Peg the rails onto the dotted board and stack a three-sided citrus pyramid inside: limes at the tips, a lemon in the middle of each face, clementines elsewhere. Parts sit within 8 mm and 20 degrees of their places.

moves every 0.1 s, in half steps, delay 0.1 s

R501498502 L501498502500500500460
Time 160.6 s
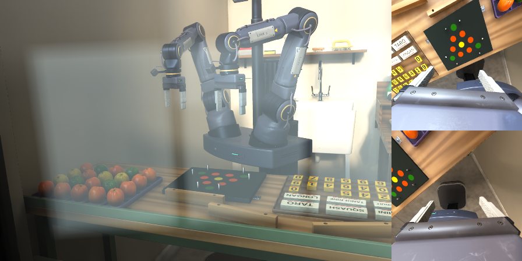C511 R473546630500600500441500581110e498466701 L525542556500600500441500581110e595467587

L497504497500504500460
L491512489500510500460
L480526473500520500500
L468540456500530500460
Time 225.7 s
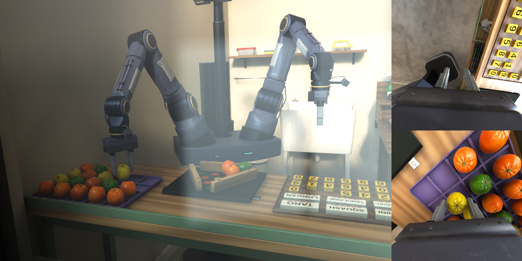C511 R430588551500600500421500439051e447478607 L613562587500600500470500405036e605466655

R621466507500454500500
R627480506500456500500
R630486506500456500500
R628488507500454500500
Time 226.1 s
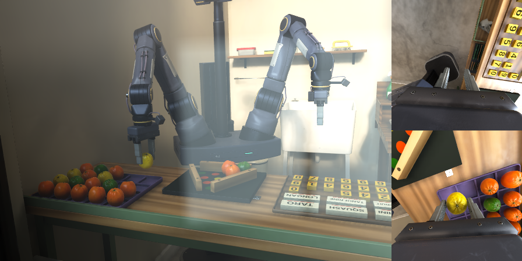C511 R453581552500600500444500417051e452473613 L614562587500600500470500405036e605466655

R626490507502456499500
R630492506502456499500
R628494507499456498500
R627496508499456498500
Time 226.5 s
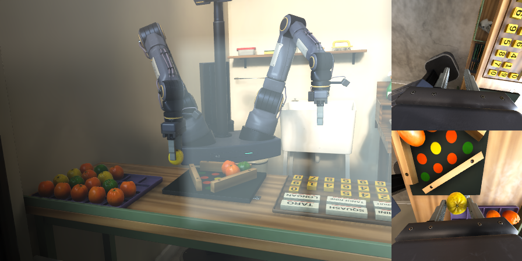C511 R480579552499600501474500404051e457472610 L614562587500600500470500405036e605466655

R621504507499456498500
R616516505500458500500
R585534504500470500500
R558548504499480498500
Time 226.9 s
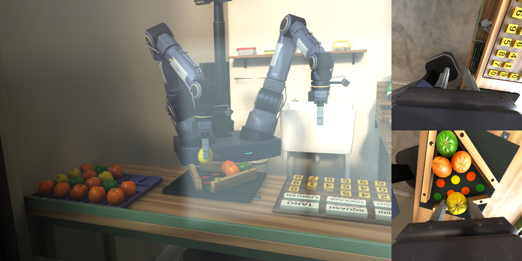C511 R502580554500600500501500400051e465474602 L614562587500600500470500405036e605466655

R527552503
R510548501
R501538502500500500500
R497530502
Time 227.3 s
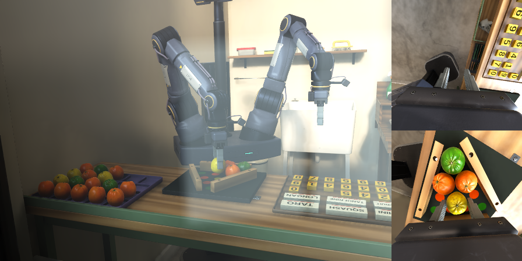C511 R513591554500600500514500401051e471478593 L614562587500600500470500405036e605466655

R497516502
hold
hold
hold
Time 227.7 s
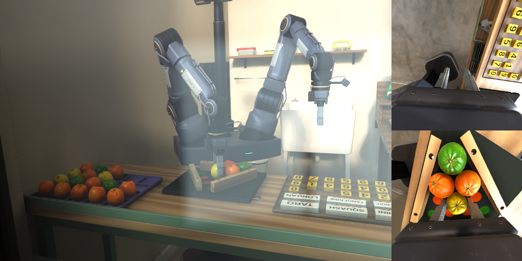C511 R513595554500600500514500401051e473480591 L614562587500600500470500405036e605466655

hold
hold
R498498501
hold
hold
hold
R498498501500500500511
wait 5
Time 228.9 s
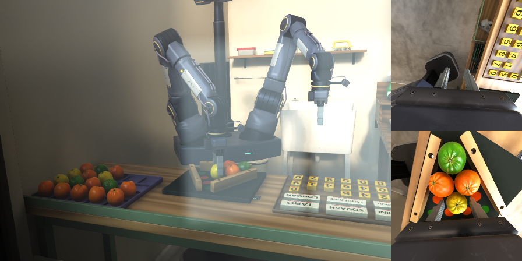C511 R513595554500600500514500401062e473480591 L614562587500600500470500405036e605466655

R499490503
R499472503
R487456498500506500500
R466446489500518500500
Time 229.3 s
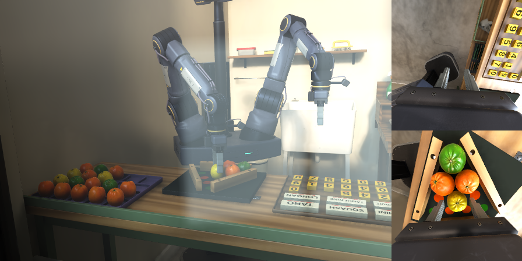C511 R513591554500600500514500401062e472479593 L614562587500600500470500405036e605466655

R435456479500534500500
R405476471500548500500
R388496465500554500500
R381504460500558500500
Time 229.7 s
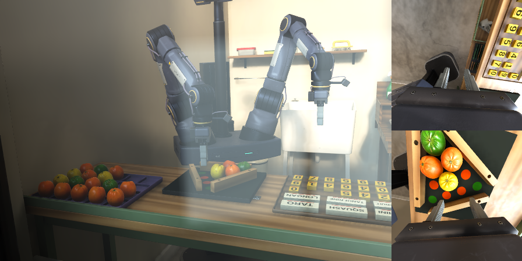C511 R498584549500600500487500401062e465476599 L614562587500600500470500405036e605466655

R382506462500558500500
R379506461500560500500
R382506462500560500500
R384506462498560501500
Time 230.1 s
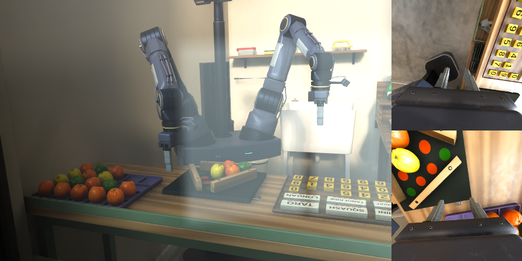C511 R473586540501600500447501415062e459477600 L614562587500600500470500405036e605466655

R383504461499560503500
R384504462501558502500
R395506465500552500500
R413504473498544501500
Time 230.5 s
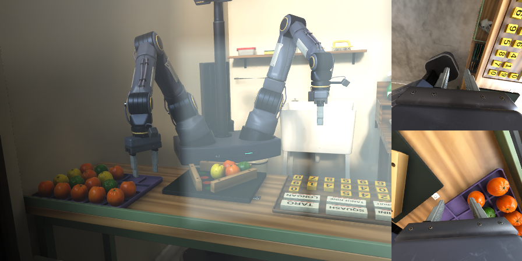C511 R449587532500600501417501445062e454481596 L614562587500600500470500405036e605466655

R438502480498532501500
R461500488500520500500
R481500495500510500500
hold
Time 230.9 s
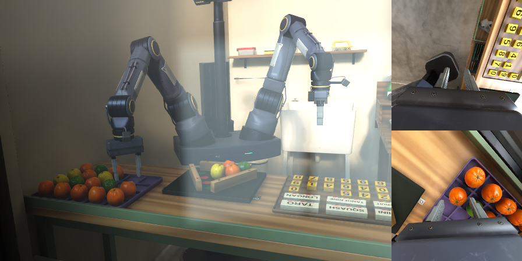C511 R437588528500600500407501463062e451486592 L613562587500600500470500405036e605466655

hold
hold
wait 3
R502498503
hold
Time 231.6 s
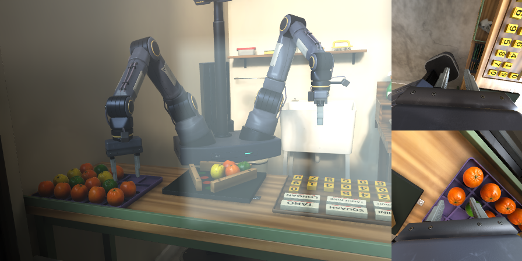C511 R437588528500600500407500464062e451486592 L614562587500600500470500405036e605466655

hold
R501498502
R501500502
R501514502
R501532502500500500496
R501540502
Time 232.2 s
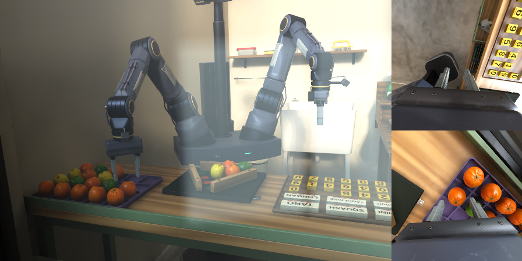C511 R437589528500600500407500464062e451486592 L614562587500600500470500405036e605466655

R499534503
R499520503
R501506502498500501496
hold
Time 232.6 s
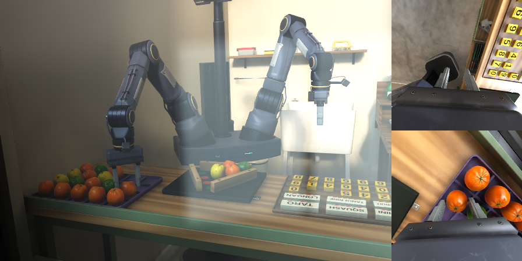C511 R437596528500600500407500464058e450489589 L614562586500600500470500405036e605466655

R501496502500500500496
hold
hold
R501484502500500500496
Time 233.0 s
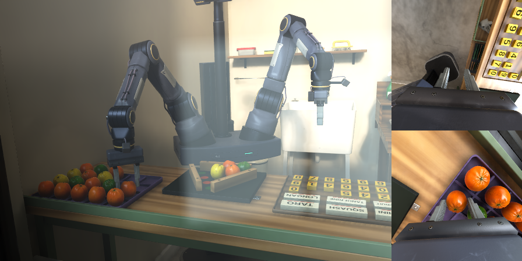C511 R437596528500600500407500464052e450489589 L614562587500600500470500405036e605466655

R504466502
R515442503498508501500
R534428508498518501496
R572434514500524500500
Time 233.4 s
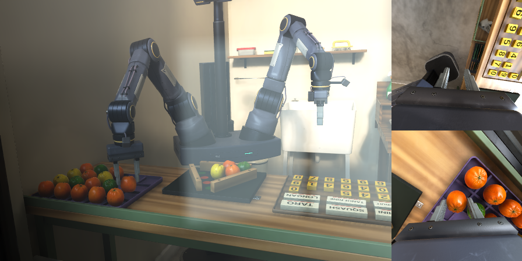C511 R438590528500600500406500466051e451486591 L613562586500600500470500405036e605466655

R608450519502526499500
R626468520500526500500
R630478523500526500500
R631484524500526500500e554478511
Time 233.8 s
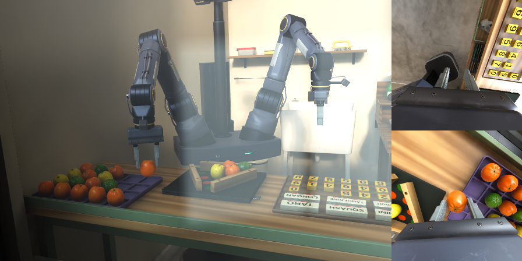C511 R457579531500600500401500483051e459478598 L614562587500600500470500405036e605466655

R631488524502524499500
R633492523499524498500
R633496523499526498500
R630500523500526500500
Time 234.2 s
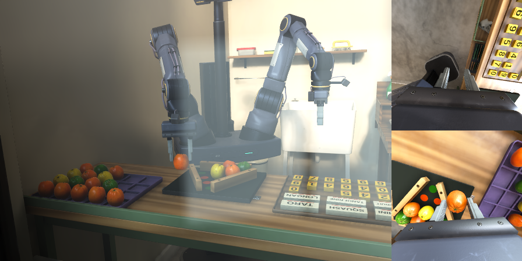C511 R485577536500600500400500501051e470475599 L614562586500600500470500405036e605466655

R623510522502524499500
R600528519500520500500
R572544514499514498500
R536552507499508498500
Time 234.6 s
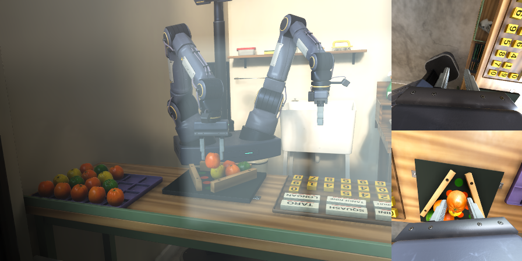C511 R510580540499600500402499518051e483475597 L614562587500600500470500405036e605466655

R514550504
R501542502
R498532501
R498516501
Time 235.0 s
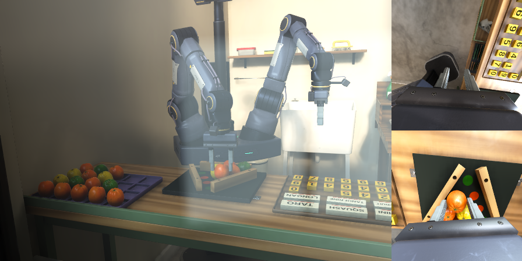C511 R515590541500600500402500521051e488479592 L614562586500600500470500405036e605466655

R499504503
hold
hold
R498498501500500500511
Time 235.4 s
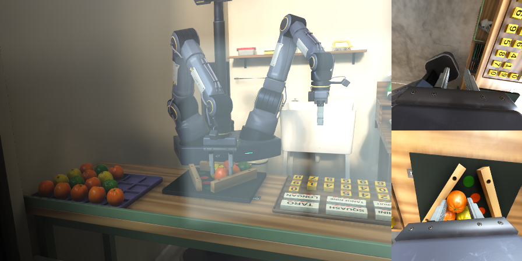C511 R515592541500600500402500521051e489480591 L614562587500600500470500405036e605466655

hold
hold
hold
hold
hold
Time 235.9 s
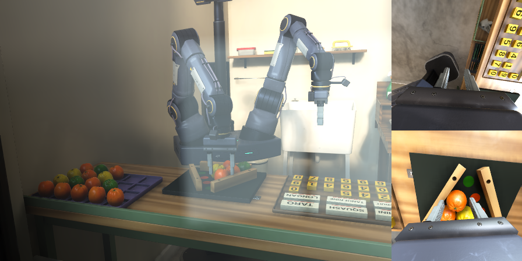C511 R515592541500600500402500521062e489480591 L614562587500600500470500405036e605466655

R498490504
R493470504
R472458511500496500500
R437460522500490500500
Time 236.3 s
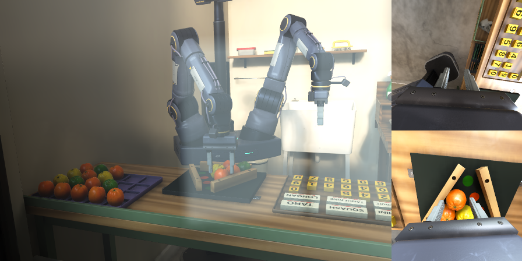C511 R514590541500600500402500521062e488478593 L614562586500600500470500405036e605466655

R402474535500486500500
R382488539500482500500
R377500542500482500500
R377504542500482500500
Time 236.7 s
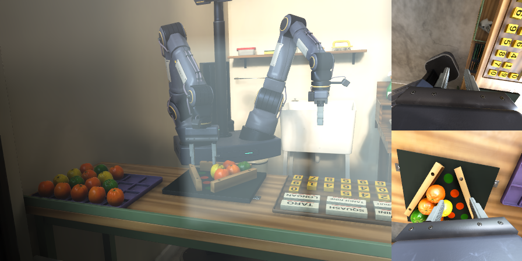C511 R497584547500600499401500512062e475473601 L614562587500600500470500405036e605466655

R373504544501482502500
R375506543501482502500
R373506544500482500500
R378504544500482500500
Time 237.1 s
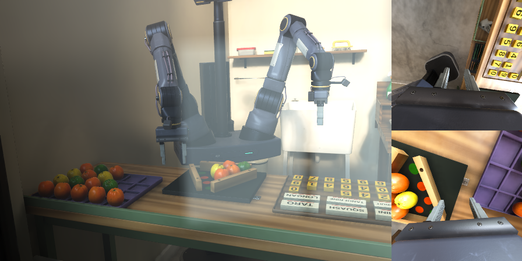C511 R471585555500600500400500499062e462471610 L614562587500600500470500405036e605466655

R376504545501482502500
R378504544501482502500
R379504541500482500500
R379504541500482500500
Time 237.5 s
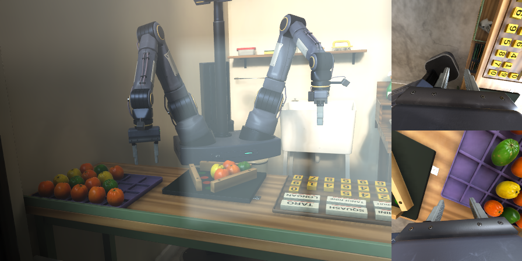C511 R445586564500600500401500486062e454471617 L614562587500600500470500405036e605466655

R388504538501482502500
R414502531501486502500
R439500523498490501500
R462500515498494501500
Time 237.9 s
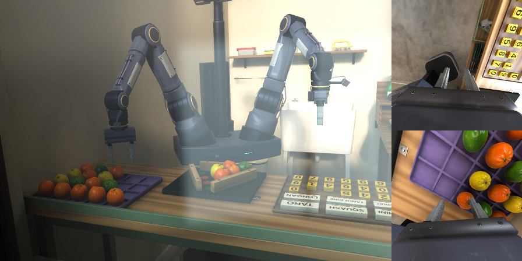C511 R423587572500600500403500475062e449472619 L613562587500600500470500405036e605466655

R483500507
hold
hold
R501498502
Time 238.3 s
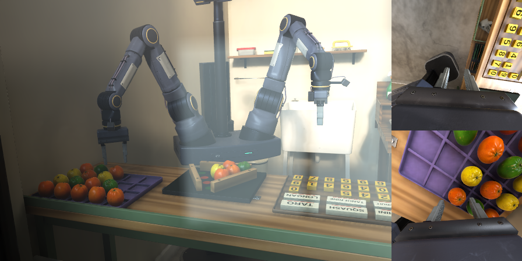C511 R418588573500600500404500472062e448472619 L614562586500600500470500405036e605466655

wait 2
R499514503
R499532503500500500496
R499542503
R499536503
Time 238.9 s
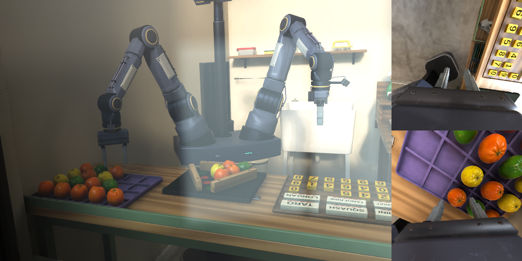C511 R418591573500600500404500472062e447474616 L614562587500600500470500405036e605466655

R499520503
R501506502500500500496
hold
R501498502500500500496
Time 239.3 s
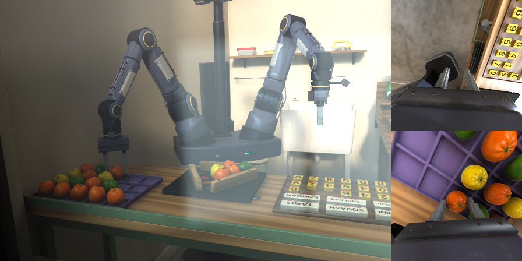C511 R417596573500600500404500472054e446476613 L613562587500600500470500405036e605466655

hold
hold
R501484502
R503466501500498500496
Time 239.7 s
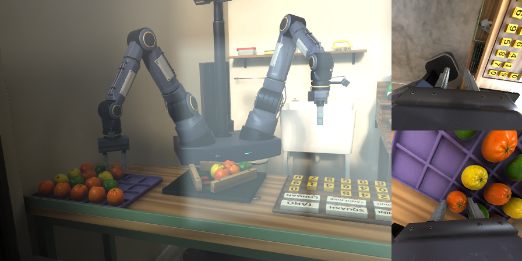C511 R417596573500600500404500472052e446476613 L613562587500600500470500405036e605466655

R516442500498494501500
R537428500500490500500
R575436499500486500500
R610454495500486500500
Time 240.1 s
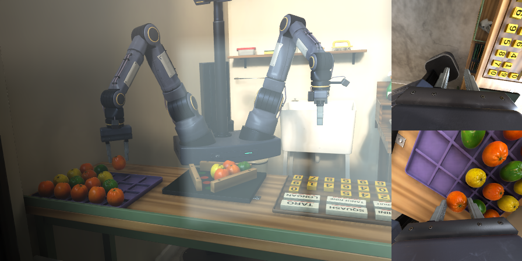C511 R422584573500600500405500467051e449471621 L613562587500600500470500405036e605466655

R630474493500486500500
R635482495502486499500
R637486494502486499500
R635488495499486498500
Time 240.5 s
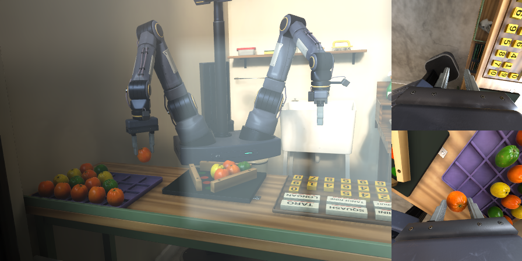C511 R445579572499600500409499459051e452468629 L614562587500600500470500405036e605466655

R637490494499486498500
R635492495499486498500
R637494494499486498500
R634496493499486498500
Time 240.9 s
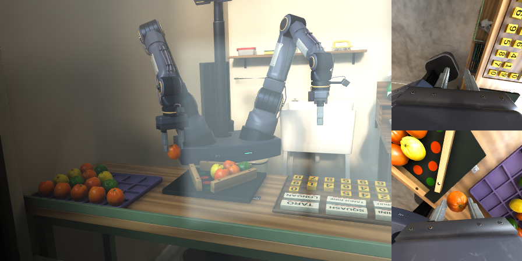C511 R477577570499600500414499449051e454468627 L614562586500600500470500405036e605466655

R634500493502486499500
R628508494502486499500
R605528495499488498500
R571544496499492498500
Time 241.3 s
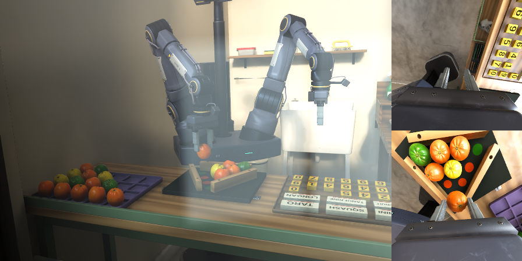C511 R504578568499600500420499440051e463469614 L614562586500600500470500405036e605466655

R538552499
R516552500
R501544502
R498534501
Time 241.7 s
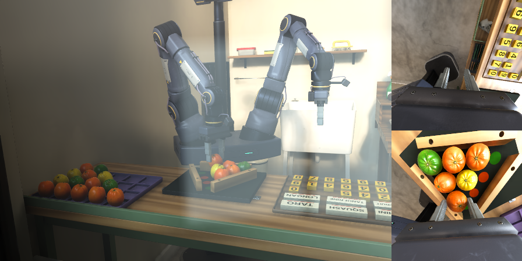C511 R511589568500600500421500438051e471472604 L614562587500600500470500405036e605466655

R498516501
R499504503
hold
R499498503500500500506
R499498503500500500511
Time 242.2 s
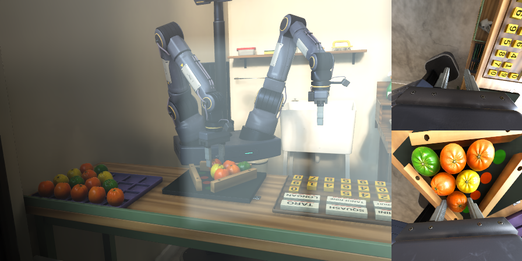C511 R511592568500600500421500439051e473473601 L614562587500600500470500405036e605466655

hold
hold
hold
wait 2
R498496501
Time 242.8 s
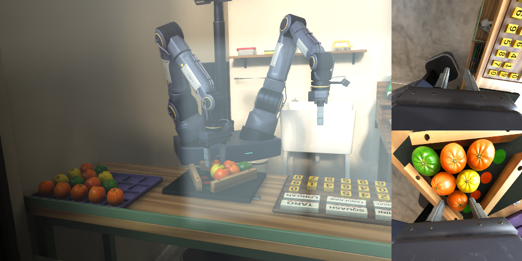C511 R511592568500600500421500439062e473473601 L614562587500600500470500405036e605466655

R497482499
R490466494
R464458477
R434462457500498500500
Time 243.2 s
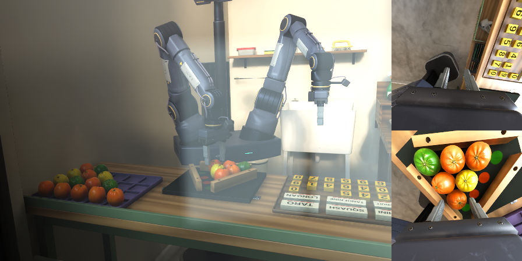C511 R510589567500600500421500439062e472472603 L614562587500600500470500405036e605466655

R411480440
R399496431500498500500
R393504430500498500500
R394504431
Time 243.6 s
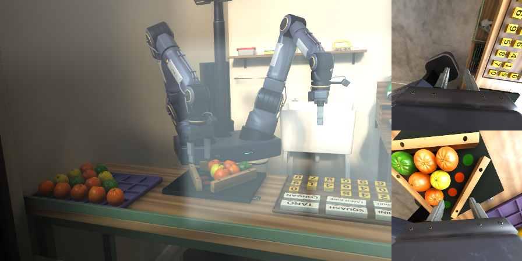C511 R494584556500600500422500438062e463473605 L614562587500600500470500405036e605466655

R394504431500498500500
R396504430
R395504429498498501500
R395504429498496501500
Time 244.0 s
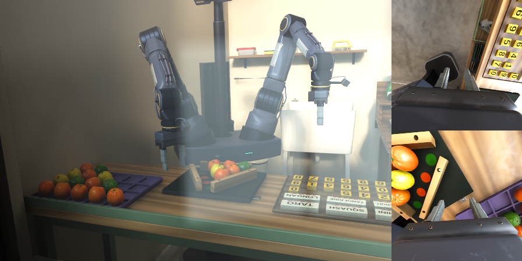C511 R472585541500600501423501437062e457477600 L614562587500600500470500405036e605466655

R393504430
R396504430
R397504432498498501500
R402504434
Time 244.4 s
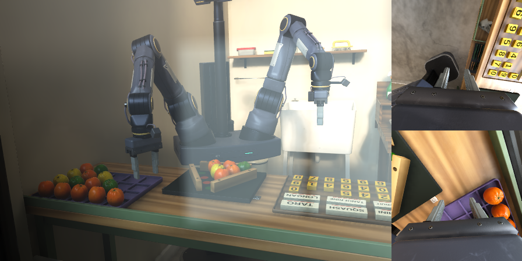C511 R450586526500600500424501435062e451486592 L614562587500600500470500405036e605466655

R417504444498498501500
R439502457
R463500475
R479498487
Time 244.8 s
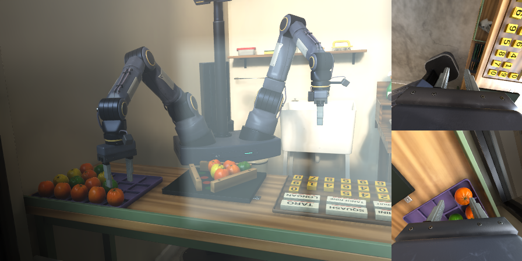C511 R433588514500600500425501434062e446496584 L613562586500600500470500405036e605466655

R491498496
hold
hold
R498510501
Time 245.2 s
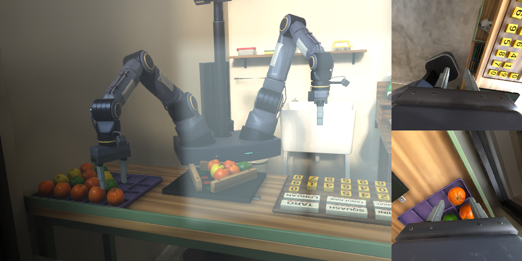C511 R430588512500600500425500434062e445498583 L613562587500600500470500405036e605466655

R496522498
R495534499
R496538498500498500496
R498536501
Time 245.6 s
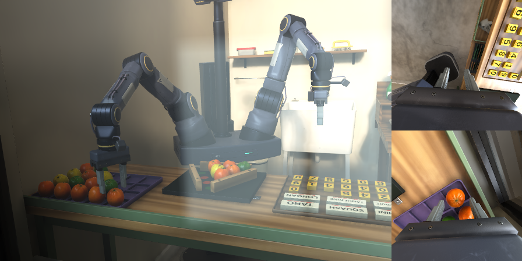C511 R429592511500600500425500434062e445501581 L613562586500600500470500405036e605466655

R501526502500500500500
R499514503
hold
R499500503500500500496
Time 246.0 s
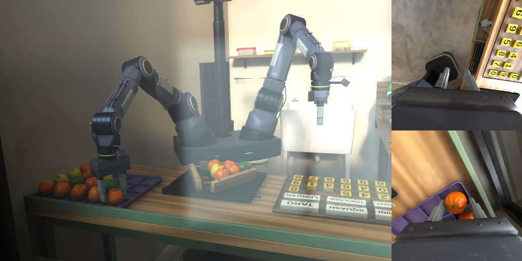C511 R429598511500600500425500434058e444504579 L614562586500600500470500405036e605466655

R501498502
R501498502500500500496
hold
hold
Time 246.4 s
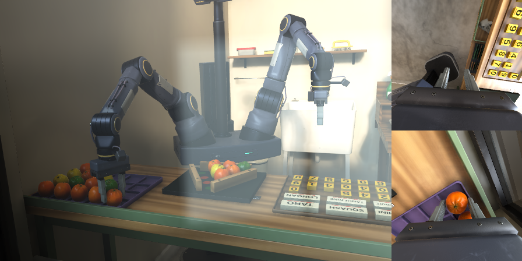C511 R429598511500600500425500434053e444504579 L613562586500600500470500405036e605466655

R501496502500500500496
hold
R501498502
hold
R501496502500500500496
R501484502
R502470503498498501500
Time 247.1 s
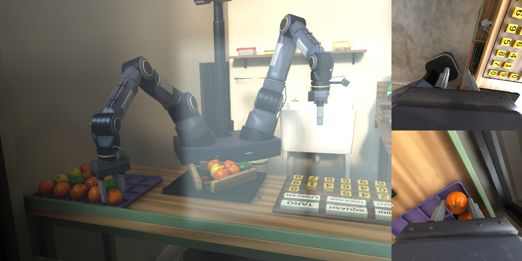C511 R429598511500600500425500434051e444504579 L613562586500600500470500405036e605466655

R510448506498488501500
R523434512500476500500
R554434527500466500500
R585446541500460500500
